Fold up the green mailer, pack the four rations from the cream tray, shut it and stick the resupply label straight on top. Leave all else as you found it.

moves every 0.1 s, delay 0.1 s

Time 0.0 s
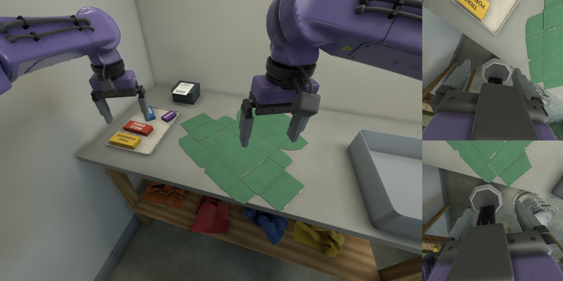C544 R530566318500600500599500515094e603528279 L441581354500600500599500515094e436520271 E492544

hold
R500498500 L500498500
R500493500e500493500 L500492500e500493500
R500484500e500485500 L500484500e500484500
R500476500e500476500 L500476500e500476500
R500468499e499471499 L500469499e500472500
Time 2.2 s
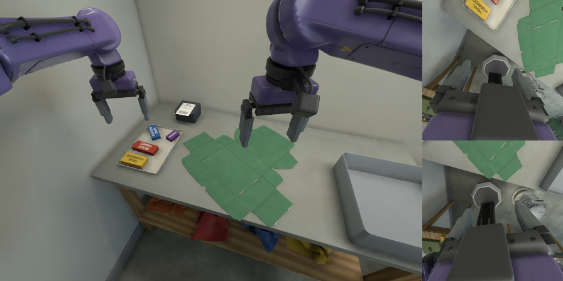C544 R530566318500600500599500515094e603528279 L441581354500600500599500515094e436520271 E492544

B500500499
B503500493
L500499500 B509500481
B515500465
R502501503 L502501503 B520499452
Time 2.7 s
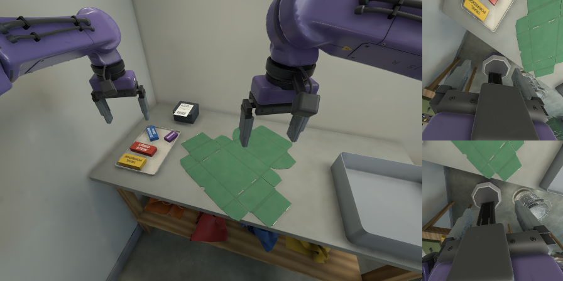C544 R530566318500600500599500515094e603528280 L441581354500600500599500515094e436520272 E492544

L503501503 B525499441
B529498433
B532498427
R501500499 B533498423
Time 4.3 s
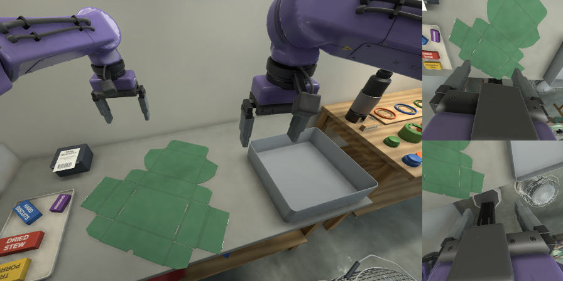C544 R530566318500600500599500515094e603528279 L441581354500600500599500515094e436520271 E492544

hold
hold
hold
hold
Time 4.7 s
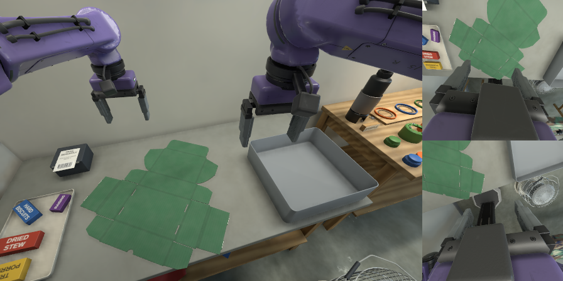C544 R530566318500600500599500515094e603528278 L441581354500600500599500515094e436520270 E492544

E510501
E535504
E569508
E601511
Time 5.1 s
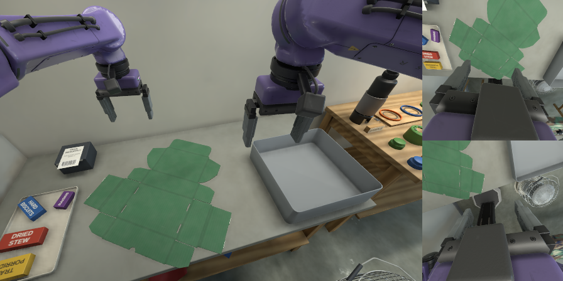C544 R534566317500600500599500511094e605528275 L446581356500600500599500511094e437520273 E494544

E620513
E621513
E604512
E571508
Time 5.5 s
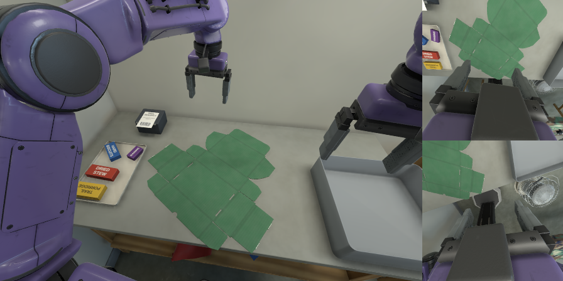C547 R569565295500600500594500467094e615527226 L507579369500600500594500467094e464519297 E520547

hold
hold
hold
hold
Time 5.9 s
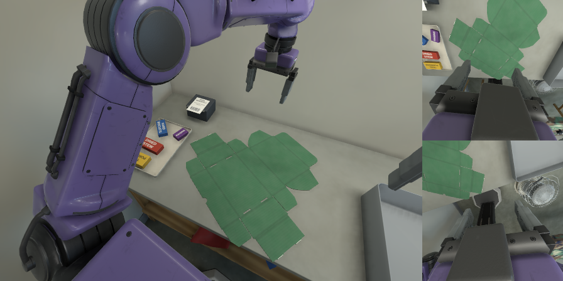C549 R583564277500600500584500445094e611526199 L541579364500600500584500445094e481518305 E534549

hold
hold
R498513506500502500460 L498510504500502500460
R497527513501504501460 L496522509499504499460
R494549523501507501468e510512519 L492540516499507499468
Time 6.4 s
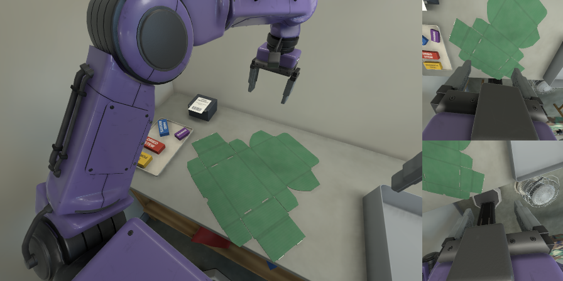C549 R583565277500600500583500445077e611526199 L541579364500600500583500445077e482518305 E534549

R493565531502510502500e512517527 L490554522498510498500
R491575536502511502500e511520534 L488563525498511498500
R491580538502512502500e509522538 L487567526498512498500
R490581538503512502500e507523542 L487567526498512498500
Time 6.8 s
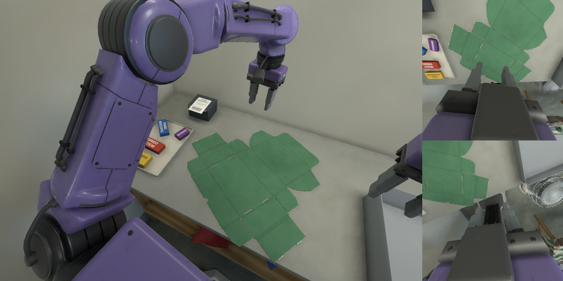C549 R581583285498600501578502437045e614530207 L539594369502600498578498437045e481523311 E534549

R490582538503512502500e505525544 L486567526498512498500
R490582538503512502500e502527545 L487567526498512498500
R490582539503512502500e499530547 L487568526498512498500
R490582539504512502500e496533547 L487567526499512498500
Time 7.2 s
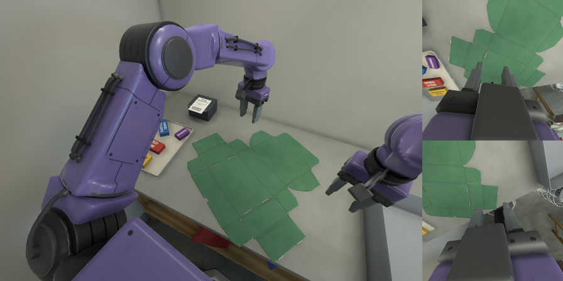C549 R578609297497600503568505427045e615538221 L534616378503600495568494427045e480533321 E534549

R490582538504512502500e493536547 L487567526499512498500
R491581535503511502500e491538544 L487566523499511498500
R492578531503510502500e489540541 L489565521499510498500
R495574523502508501500e490541534 L492564515499507498500
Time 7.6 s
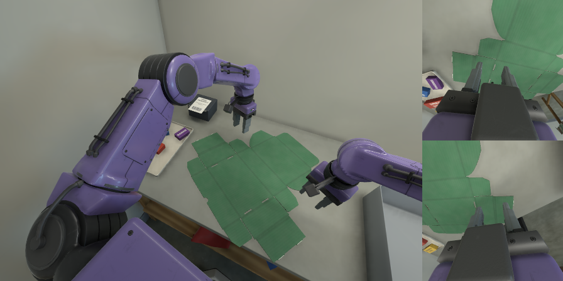C549 R575634309495600506558508419045e613548236 L530637386504600492558491419045e481548329 E534549

R496568515 L495561510500505499500
R498556508502503500500 L498552505
R499543503 L499541502
R500528501 L500527500
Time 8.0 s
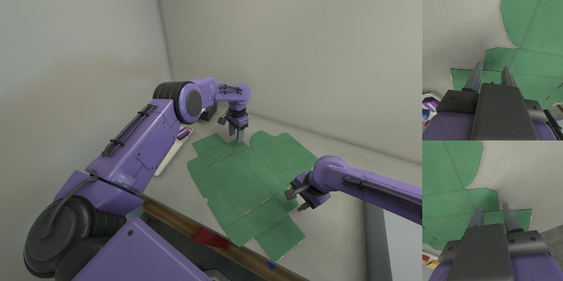C549 R573657315495600508552509415045e610560246 L528657390505599491552489415045e482565333 E534549

R500517500 L500517500
hold
R500504500
L501503500
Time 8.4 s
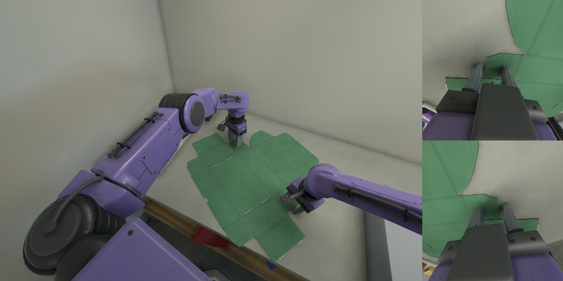C549 R574664316495599509552510415045e609564248 L528664390505600491552490415045e483571333 E534549

hold
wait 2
R498502503 L502502498
R497502506 L503501496
R496502509e497505504 L505501494
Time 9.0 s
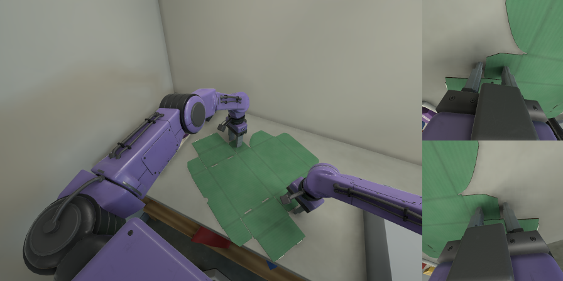C549 R574664316495599509552510415045e609564249 L528664391505600492552491415045e484571333 E534549

R495501510e496507506 L506501492
R497501509 L504501494
R501501506501499500500 L501501495499499499500
R504501507501496501500 L499501494499496499500
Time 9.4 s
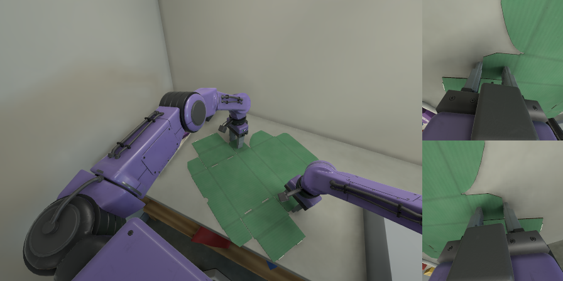C549 R573664318495600508552509415046e608565250 L529664389505600492552491415046e484569333 E534549

R509501509502493501500 L496501492499493499500
R515501512502490501500 L494501489498490500500
R519500514502487501500 L492501486498487500500
R523501517502484501500 L490501482498484499500
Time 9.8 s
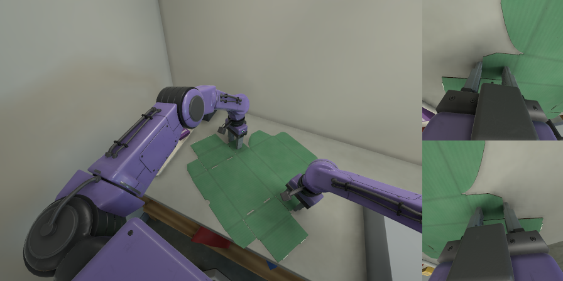C549 R575664319495600507557509418046e608567250 L528664388506600493557491418046e483566333 E534549

R523501519502482501500 L488501480498483499500
R523501520502481500500 L488501477498482499500
R522501522502481500500e498518504 L489501477498482499500
R520501522501482501500e496517503 L492501478499482499500
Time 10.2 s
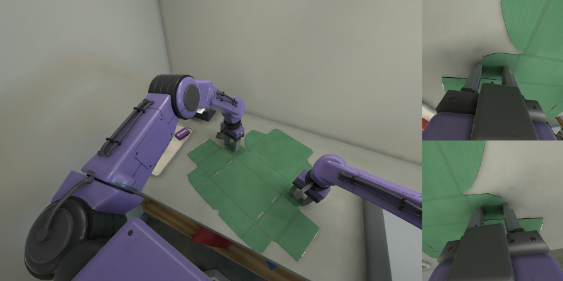C549 R582664324494600506570509429046e609570250 L523664383507600494570491429046e481558333 E534549

R518500521502484501500e495517506 L493501479499483500500
R514501517502486501500 L495501480498486500500
R509501515502489501500 L497501484498489499500
R504501512501492501500 L500501488498493499500
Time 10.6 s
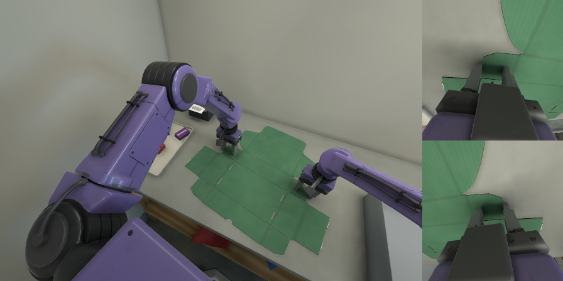C549 R589664329493600505582509443046e607575251 L520664377508600496582491444046e480551331 E534549

L502501491498495499500
R499501507
R497500505 L504501495
R496497504500499500500 L505498495500499501500
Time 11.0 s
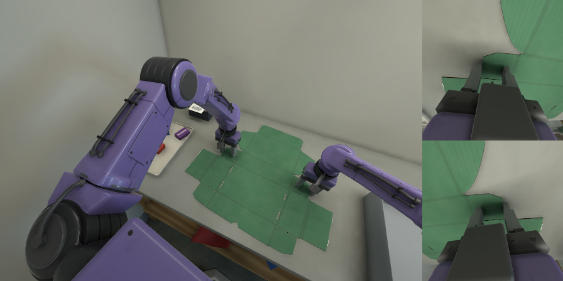C549 R591664331493600504585508449046e605577253 L519664374508600496586491449046e481548329 E534549

R495493503498499497500 L505493496502500504500
R492488504495499492500 L507488496505500509500
R490484504493500487500 L508483495508500513500
R488482506491500485500 L510482493510500516500
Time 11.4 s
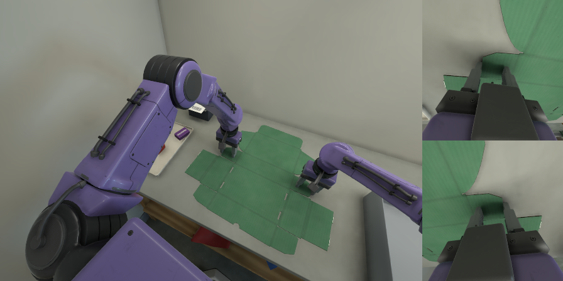C549 R591663332497600501586503449047e603575254 L519662373503600498586497449047e484547327 E534549

R486483507490500484500 L512483492510500516500
R486485507491500486500 L512487493508500515500
R488489506494500490500 L510491494506500510500
R497493501501499501500e505498498 L502495500499500499500
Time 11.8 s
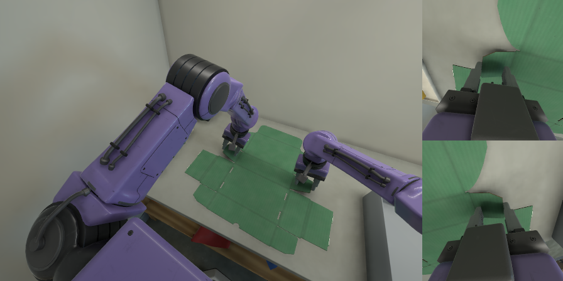C549 R589657333516598490584481450047e593572262 L521656373484598510585519450047e497544318 E534549

R506498496508499512509 L494498505493500487509
R512507492514500523500 L488507508486500477500
R515514491517500528500 L485514509483500472500
R511519493517500527500 L489520506484500473500
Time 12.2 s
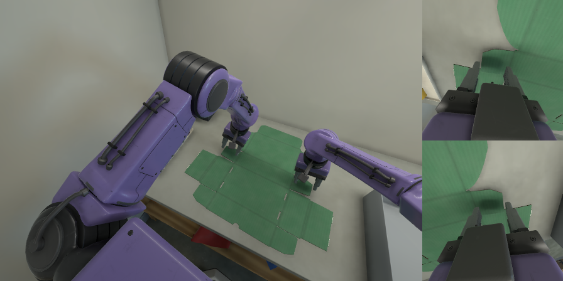C549 R589656332510599494586488450056e597571258 L520655373490599506586512450055e492542320 E534549

R506519496514500523500 L493520504486500476500
R503514499510500515500 L497514503491500484500
R502508500 L498508502
hold
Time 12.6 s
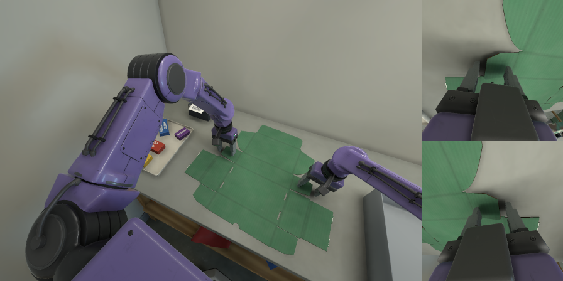C549 R592661331484598510585519450056e610576248 L517662374517598490584480450055e473548332 E534549

hold
hold
hold
R495499503 L505499497
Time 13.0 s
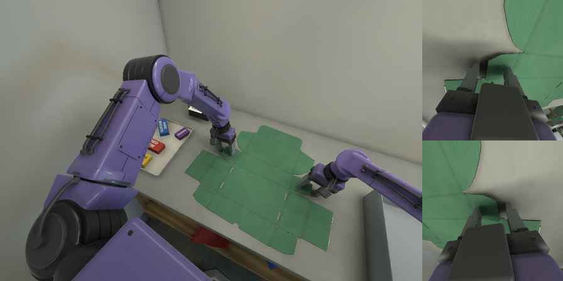C549 R592662331481598512584522451056e611577247 L517662375519597488584477450055e471550333 E534549

R490499506 L510498494
R488499508e493503508 L512498492
R489499507499500500500e493504507 L511498492501500501500
R491495505497500496500 L509495494503500504500
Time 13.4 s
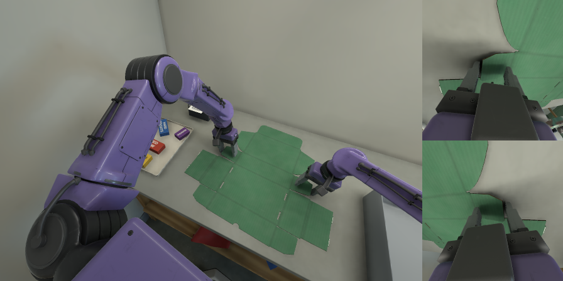C549 R590662332481598512584522451056e609578248 L520662373519597488584477450055e472549333 E534549

R492489504495500493500 L508489495505500507500
R488480506 L511481493504500507500
R484475508499500498500 L514476491501500503500
R482474510504500506500 L517475489496500495500
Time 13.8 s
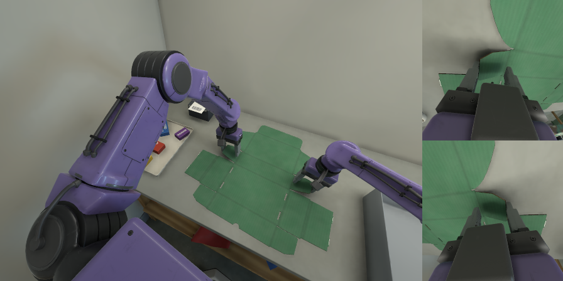C549 R588658334488599507585514450057e606575251 L522658372512599493585486450057e478545330 E534549

R481476511507500512489 L519477489492500488489
R480483512 L519483489493500489500
R478490513504500506481e496503504 L522490487496500493492e491499503
R477497514502499503500e490505510 L523496486498500497500e505500499
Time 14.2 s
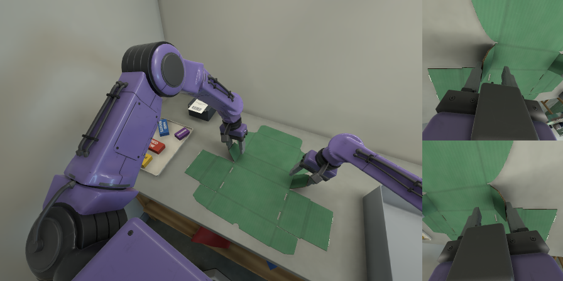C549 R582651337478597513583525451056e607573251 L528651368521597487584475451037e475542329 E534549

R477501514502500503474e489508510 L523502486498500497493e508503499
R478505514503500504500 L523505487498500496500
R478509513503500505500 L522509487497500494500
R480514512503500504500 L520514488
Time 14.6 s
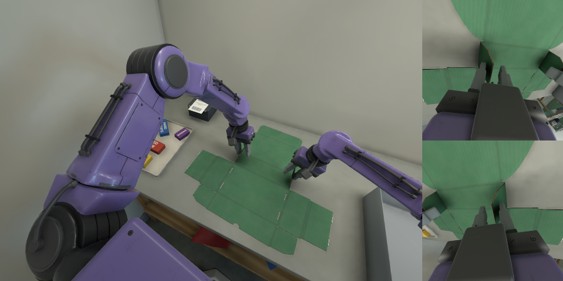C549 R574652341475596515583529452030e603575254 L535652364525596485583471452030e476543329 E534549

R481519511 L519519488
R484522510 L516522491
R488522507 L512522492
R493517505 L508516495
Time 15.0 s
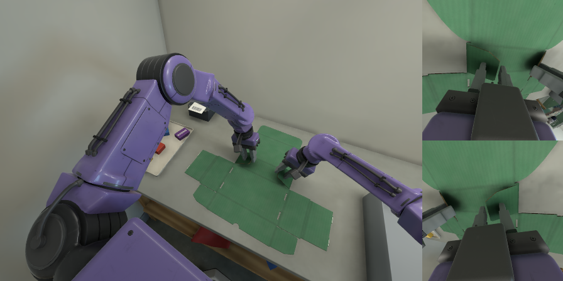C549 R568657345472595516582532452030e600579257 L541657361528595484582468452030e479547330 E534549

R497509502 L503508498
R501496499 L499496500
R505483496500500501500 L494484503499500499500
R514468491500500500500e518483488 L486469508500500500500
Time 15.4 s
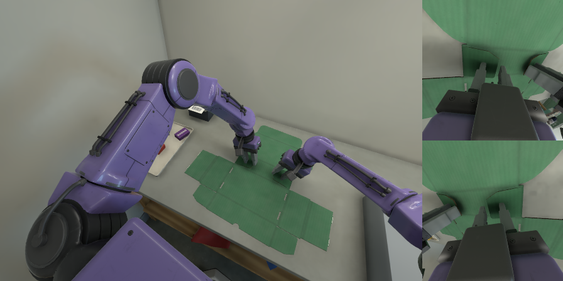C549 R567660345472595517582532452030e597581258 L542660360528595484582468452030e481550330 E534549

R521458484499500499515e524475483 L476458512501500501515
R528456473497500495500 L463456512503500505500
R530461459495500493500 L450461507504500508500
R524475443494500490500e532465463 L439475494506500510500
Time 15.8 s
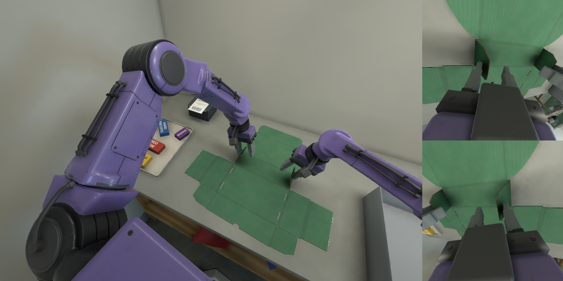C549 R574647340475596515582530452045e604574253 L534647363526595485582470452045e475541328 E534549

R514490431493500489500e531470459 L433489480506500511500
R499505423493500490500e527475459 L433504463506500511500
R487515421494500492500e522481463 L436515451505500509500
R477523421495500494500e518487467 L441523443503500507500
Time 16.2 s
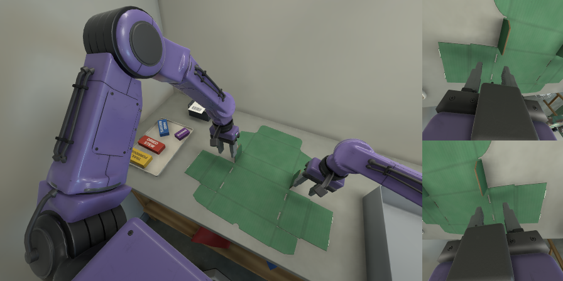C549 R578644319486599509585517450045e614564241 L514644357515598492585483450045e468528322 E534549

R471527423e515493471 L445527439502500505500
R470529427498500498500e511497477 L450529441
R471530434498500499500e509500482 L455529445501500502500
R477525449498500499500e505504491 L465525457
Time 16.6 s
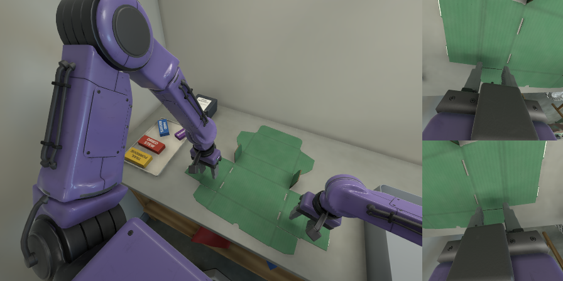C549 R570652295490599507586512450045e619560232 L497652338510599494586488450045e466522316 E534549

R484520464 L476519470
R491512480 L487512483500500501500
hold
hold
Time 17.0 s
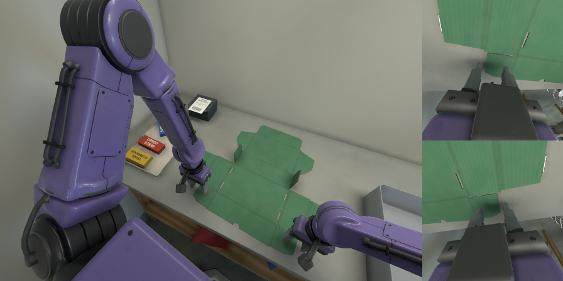C549 R565659284491599505586510449045e621561229 L489659328510599495586489450045e467523317 E534549

hold
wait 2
R500500500
Le495501502
Le490502503
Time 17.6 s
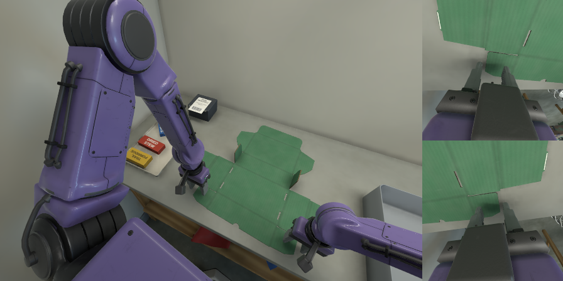C549 R565659283491599505586510449045e621562229 L489659328509599495586489450045e467523317 E534549

Le487502505
Le486503505
Le486503506
R500505500 L501504500
